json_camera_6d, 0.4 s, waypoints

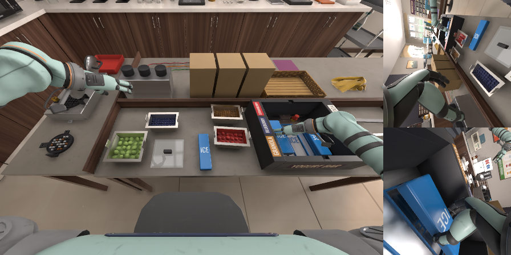R 445 33 647, 1 23 97, -100 -3 1, 49, tips 13 9 105, 18 71 105, 4 72 105. L -255 -124 441, -12 -1 99, -98 18 -12, 66, tips 13 0 104, 20 -78 105, 5 -79 106. Base. Head 0 50. Camera 607, 0 -56 -83
{"right": {"position": [0.445, 0.033, 0.647], "rotation": [-0.032, 0.973, -0.229, -0.999, -0.030, 0.013], "gripper": 0.049, "thumb": [0.013, 0.009, 0.105], "index": [0.018, 0.071, 0.105], "middle": [0.004, 0.072, 0.105]}, "left": {"position": [-0.255, -0.124, 0.441], "rotation": [0.174, 0.984, 0.029, -0.977, 0.176, -0.116], "gripper": 0.066, "thumb": [0.013, 0.000, 0.104], "index": [0.020, -0.078, 0.105], "middle": [0.005, -0.079, 0.106]}, "base": [0.000, 0.000, 0.000], "head": [0.000, 0.874]}

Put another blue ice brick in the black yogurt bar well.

{"right": {"position": [0.445, 0.044, 0.664], "rotation": [-0.028, 0.975, -0.222, -0.999, -0.023, 0.023], "gripper": 0.034, "thumb": [0.014, 0.037, 0.099], "index": [0.018, 0.051, 0.102], "middle": [0.004, 0.061, 0.103]}, "left": {"position": [-0.255, -0.124, 0.441], "rotation": [0.175, 0.984, 0.029, -0.977, 0.177, -0.115], "gripper": 0.066, "thumb": [0.013, 0.000, 0.105], "index": [0.020, -0.078, 0.105], "middle": [0.005, -0.078, 0.106]}, "base": [0.000, 0.000, 0.000], "head": [-0.002, 0.873]}
